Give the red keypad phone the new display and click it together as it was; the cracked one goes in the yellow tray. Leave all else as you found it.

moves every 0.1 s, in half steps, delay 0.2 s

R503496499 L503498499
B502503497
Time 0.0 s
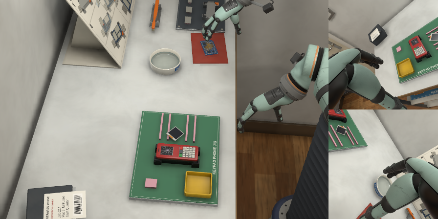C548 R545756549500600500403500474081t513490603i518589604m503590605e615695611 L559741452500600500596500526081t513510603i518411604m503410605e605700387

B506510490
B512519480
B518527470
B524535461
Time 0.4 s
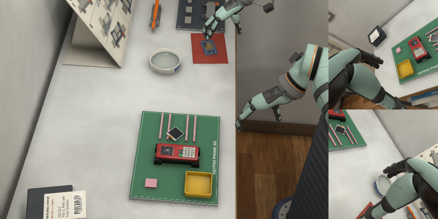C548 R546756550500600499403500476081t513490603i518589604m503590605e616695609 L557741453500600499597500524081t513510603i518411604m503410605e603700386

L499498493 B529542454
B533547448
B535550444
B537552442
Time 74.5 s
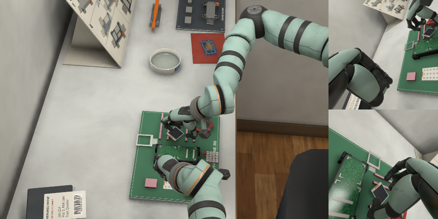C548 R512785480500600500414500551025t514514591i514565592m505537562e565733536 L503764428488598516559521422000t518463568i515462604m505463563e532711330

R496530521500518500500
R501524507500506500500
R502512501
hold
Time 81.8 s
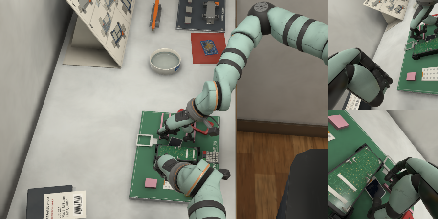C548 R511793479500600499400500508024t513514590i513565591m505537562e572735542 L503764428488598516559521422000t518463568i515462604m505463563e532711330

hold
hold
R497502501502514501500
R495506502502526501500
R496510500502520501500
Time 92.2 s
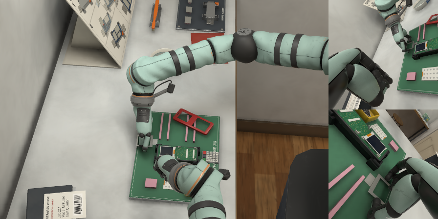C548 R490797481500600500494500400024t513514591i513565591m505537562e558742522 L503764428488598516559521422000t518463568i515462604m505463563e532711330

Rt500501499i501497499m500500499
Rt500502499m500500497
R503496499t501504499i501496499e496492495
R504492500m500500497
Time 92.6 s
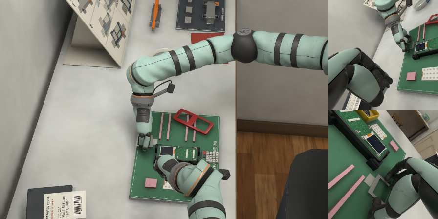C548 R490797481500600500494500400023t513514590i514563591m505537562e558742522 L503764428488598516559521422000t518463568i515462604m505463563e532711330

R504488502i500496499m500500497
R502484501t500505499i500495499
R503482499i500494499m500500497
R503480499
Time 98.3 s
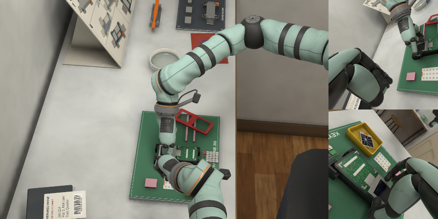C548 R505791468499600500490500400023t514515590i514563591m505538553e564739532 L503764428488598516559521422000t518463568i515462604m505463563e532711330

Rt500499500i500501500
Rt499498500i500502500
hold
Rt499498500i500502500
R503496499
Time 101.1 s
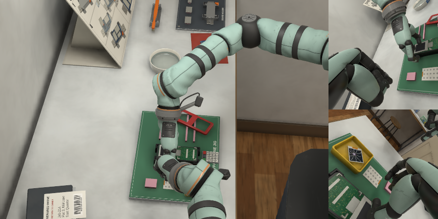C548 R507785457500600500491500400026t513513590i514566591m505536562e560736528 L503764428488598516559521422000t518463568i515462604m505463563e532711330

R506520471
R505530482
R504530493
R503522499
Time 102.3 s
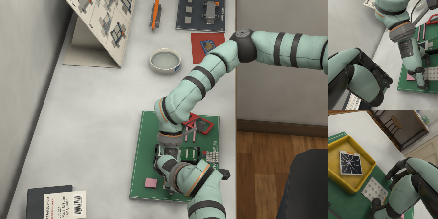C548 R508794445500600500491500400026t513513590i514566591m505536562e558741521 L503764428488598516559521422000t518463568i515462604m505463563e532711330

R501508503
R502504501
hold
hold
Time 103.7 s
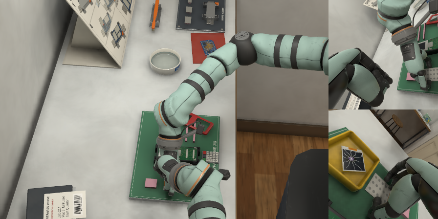C548 R508797445500600501491501400021t513515590i514561591m505536562e557743520 L503764428488598517559521422000t518463568i515462604m505463563e532711330

R502494501m500500497e496492500
R502488501
R502482501m500500497
R503482499
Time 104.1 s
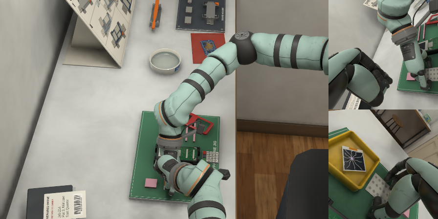C548 R508797446500600501491501400021t513516591i514562591m505537558e557742520 L503764428488598516559521422000t518463568i515462604m505463563e532711330

R503482499
hold
R502494501
hold
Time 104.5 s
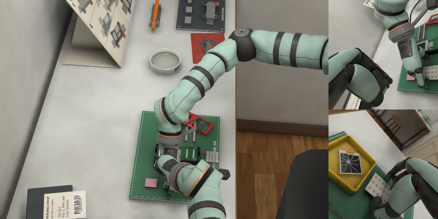C548 R508793445500600501491501400021t513516591i514562591m505537555e557740521 L503764428488598517559521422000t518463568i515462604m505463563e532711330

hold
R504484502
R504468502t500502499i501495499m500501499
R507460508
R512460520
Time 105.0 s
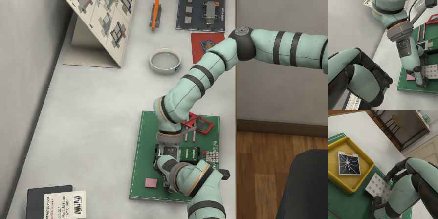C548 R508792446500600501491501400021t513516591i514562591m505537555e557739521 L503764428488598516559521422000t518463568i515462604m505463563e532711330

R518472534
R524486549
R531494561498502499500
R533498567
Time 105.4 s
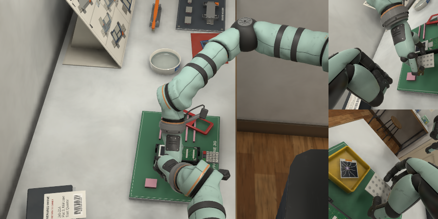C548 R509785449500600501490501400021t514516591i514562591m505538554e559735526 L503764428488598517559521422000t518463568i515462604m505463563e532711330

R529506558
R523514543
R514520525500500500500
R508520511
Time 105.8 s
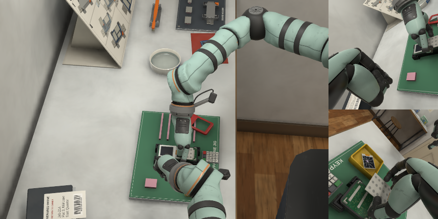C548 R516785463500600500489500401021t514516591i514562591m505538554e567735537 L503764428488598516559521422000t518463568i515462604m505463563e532711330

R504510505
R502500501
hold
hold
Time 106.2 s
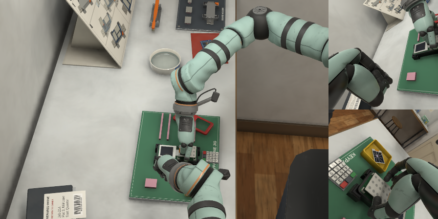C548 R518789467500600500489500401021t514516591i514562591m505538554e570737540 L503764428488598516559521422000t518463568i515462604m505463563e532711330

R501498498
R501500498500502500500
R501502498
R501504498
R503506499
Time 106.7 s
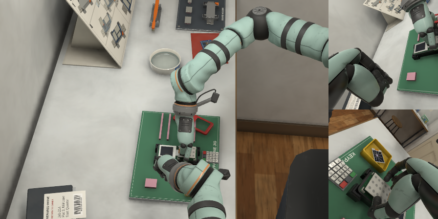C548 R517790467500600500489500401021t514516591i514562591m505538554e570737540 L503764428488598516559521422000t518463568i515462604m505463563e532711330

R503504499i500496499
R503502499t500501500i500499500
Rt500499500i500501500
Rt500498500i500502500
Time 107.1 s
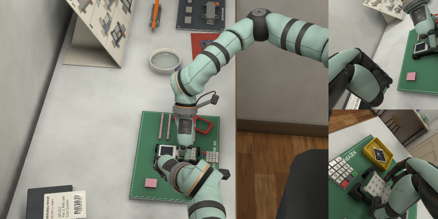C548 R517791466500600500489500401021t514516591i514562591m505538554e570738539 L503764428488598516559521422000t518463568i515462604m505463563e532711330

hold
Rt500498500i500502500
R502496501t500499500m500500502
hold
Rm500499503
Rm500499504
Rm500500505
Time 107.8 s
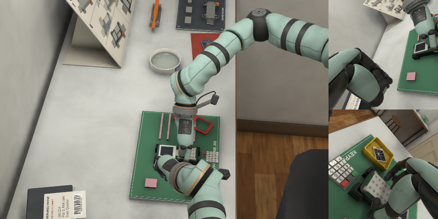C548 R517791467500600500489500401025t514514591i514564591m505537556e570738539 L503764428488598516559521422000t518463568i515462604m505463563e532711330

R503496499i499501500m500500504
R504486500m500500503
R507474499
R516470499
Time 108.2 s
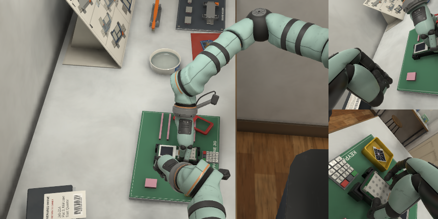C548 R517791466500600500489500401025t514514591i514564591m505537561e570738539 L503764428488598516559521422000t518463568i515462604m505463563e532711330

R527470500
R540480500e514480516
R551490501501498498500
R551498501
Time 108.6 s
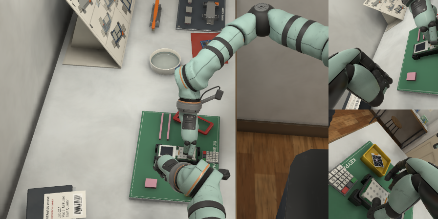C548 R520786466500600500489500401025t514514591i513565591m505536562e571735542 L503764428488598516559521422000t518463568i515462604m505463563e532711330

R547506500
R536518500
R524526501
R513528500
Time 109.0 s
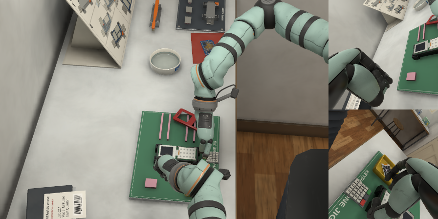C548 R531785467500600501489501401025t514514591i513565591m505536562e576733546 L503764428488598516559521422000t518463568i515462604m505463563e532711330

R507524499
R503512499
hold
hold
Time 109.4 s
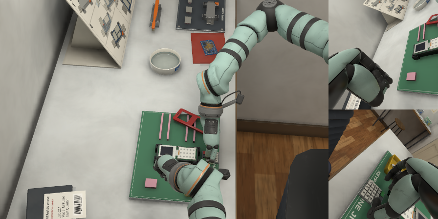C548 R534792467501600500489500401025t514514591i513565591m505536562e578736547 L503764428488598516559521422000t518463568i515462604m505463563e532711330

R502504501499498502500
R502510501
R502512501500498500500
R502512501
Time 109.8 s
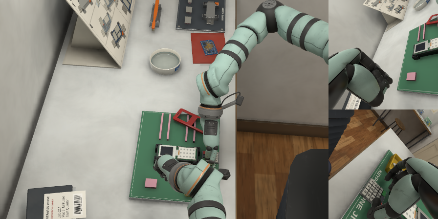C548 R534793467500600500490500400025t514514591i513565591m505536562e578737547 L503764428488598516559521422000t518463568i515462604m505463563e532711330

R502508501
R503504499
hold
hold
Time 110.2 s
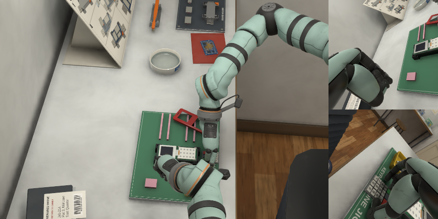C548 R534796467500600500491500400025t514514591i513565591m505536562e578739546 L503764428488598516559521422000t518463568i515462604m505463563e532711330

Rt500503500i500497500
Rt500505500i500495500
hold
Ri500495500
Rt500499500i500499500
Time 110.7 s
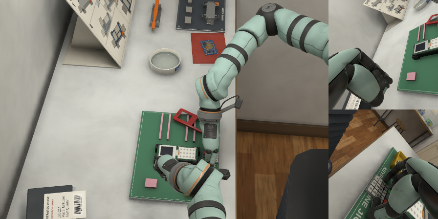C548 R534796467500600500491500400021t514516591i514563591m505536562e578739546 L503764428488598516559521422000t518463568i515462604m505463563e532711330

Ri500498499
Rt500501499i500497499m500500497
R502496501
R502492501t500504499i500496499
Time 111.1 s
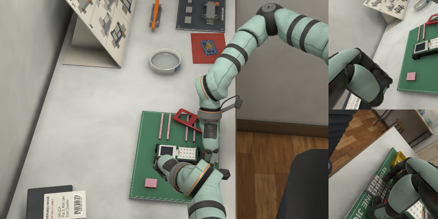C548 R534796467500600500491500400019t514517591i514560591m505536562e578739546 L503764428488598516559521422000t518463568i515462604m505463563e532711330

R503488499i501495499m500500497
R503486499
R501482498m500500497
R501482498m500500497
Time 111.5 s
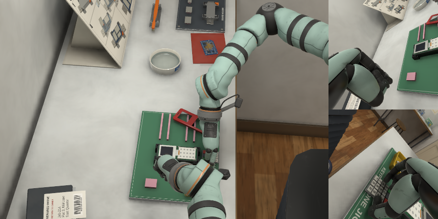C548 R534795467500600500491500400018t514517591i514560591m505537559e578738546 L503764428488598516559521422000t518463568i515462604m505463563e532711330

R502488501
hold
hold
hold
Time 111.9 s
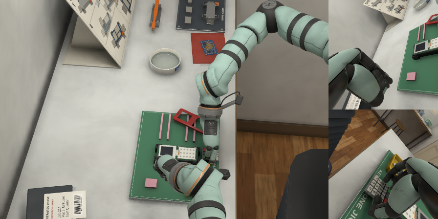C548 R534792467500600500491500400018t514517591i514560592m505537555e578737547 L503764428488598516559521422000t518463568i515462604m505463563e532711330

R503486499
R501474498
R496468500
R489466499
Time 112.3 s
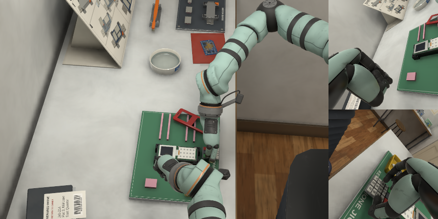C548 R534791467500600500491500400018t514517591i514560592m505537555e578736547 L503764428488598516559521422000t518463568i515462604m505463563e532711330

R479472498
R468480497
R459490497
R453496496
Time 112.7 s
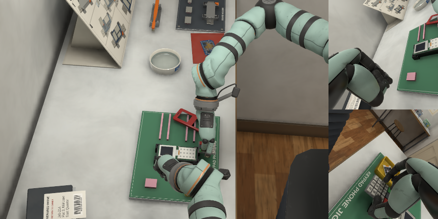C548 R530785467500600500491500400018t514517591i514560592m505537555e576733546 L503764428488598516559521422000t518463568i515462604m505463563e532711330

R456504498
R465510498
R480512499
R491512500
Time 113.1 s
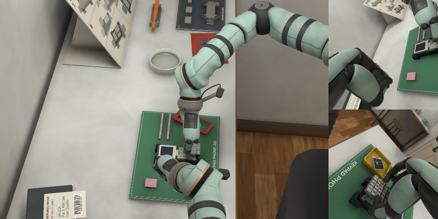C548 R520785466501600500491500400018t514517591i514560592m505537555e571734541 L503764428488598516559521422000t518463568i515462604m505463563e532711330

R500508500
hold
hold
hold
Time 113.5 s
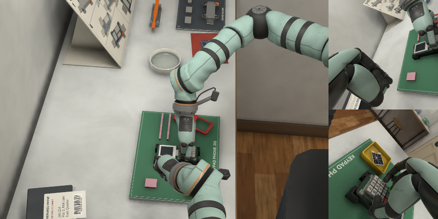C548 R518788466500600500491500400018t514517591i514560592m505537555e569736539 L503764428488598516559521422000t518463568i515462604m505463563e532711330

R502498501
R501500503
hold
R502500501
R503502499
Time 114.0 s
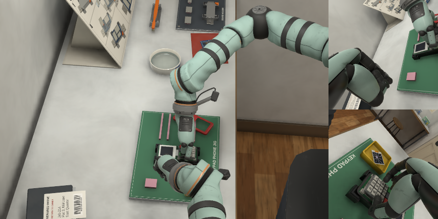C548 R518788466500600500491500400018t514517591i514560592m505537555e570736539 L503764428488598516559521422000t518463568i515462604m505463563e532711330

R503504499
R503504499
R502502501t500502499i500496498
Rt500501500i500499500
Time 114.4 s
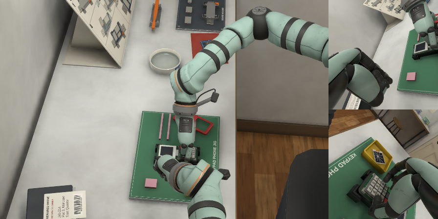C548 R518789466500600500491500400018t514517591i514560592m505537555e570737539 L503764428488598516559521422000t518463568i515462604m505463563e532711330

Rt500499500i500501500
R503498499t500498500i500502500
Rt500497500i500503500
Rt500497500i500503500
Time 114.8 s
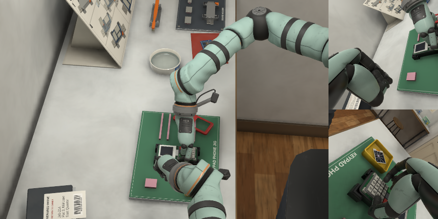C548 R518790467500600500491500400019t514517591i514560592m505537555e570737539 L503764428488598516559521422000t518463568i515462604m505463563e532711330

Ri500503500m500500503
Rm500500505
Rt500501500m500500505
Rt500501500m500500504
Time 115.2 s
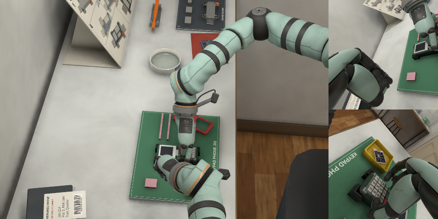C548 R518790466500600500491500400024t514514591i514564592m505536556e570737539 L503764428488598516559521422000t518463568i515462604m505463563e532711330

Rm500500503
hold
hold
R502484501i499500500m500500501
R502470501
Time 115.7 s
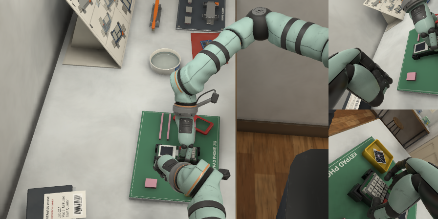C548 R518790466500600500491500400023t514515591i514564592m505536562e570737539 L503764428488598516559521422000t518463568i515462604m505463563e532711330

R503464499
R503464499
R503476499
hold
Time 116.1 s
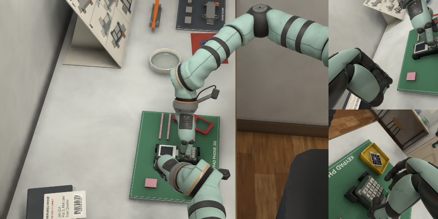C548 R518785467500600500491500400023t514515591i513564592m505536562e570735540 L503764428488598516559521422000t518463568i515462604m505463563e532711330

hold
hold
Ri500501501
Rt500496506i500506508m499501510
Rt501487512i502515513m499509527
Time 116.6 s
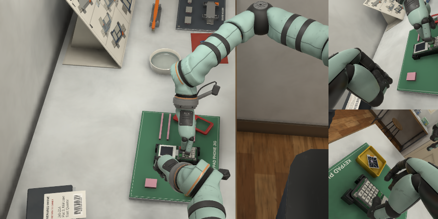C548 R518782466500600500491500400023t514515591i513564592m505536562e570733540 L503764428488598516559521422000t518463568i515462604m505463563e532711330

Rt502479512i503519511m498533539
Rt500480507i504514505m499550532
Rt498487501i502506500m499544515
Rt498494499i502504499m500523502
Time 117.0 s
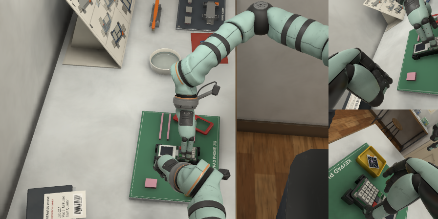C548 R518783466500600500491500400057t515499604i515584605m504554598e570733540 L503764428488598516559521422000t518463568i515462604m505463563e532711330

Rm500510499
Rm500504500
hold
R503496508499502502500t500505501i500492501m500492500
